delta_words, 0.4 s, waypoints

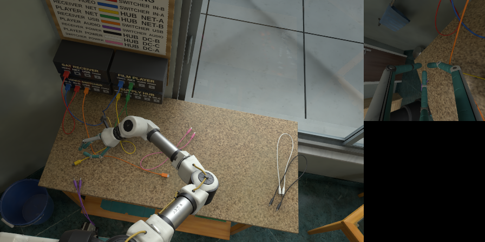R -319 1281 474, -77 63 -12, 61 78 12, 17, tips 0 -15 199, 13 8 200, -13 8 200. Base. Camera 1419, 8 89 44, 100 -8 0

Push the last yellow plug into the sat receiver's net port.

R right 2 down 68 away 4 tipaway 1 ccw 12 tipright 5 open 1i500500500m500500500 B500500500
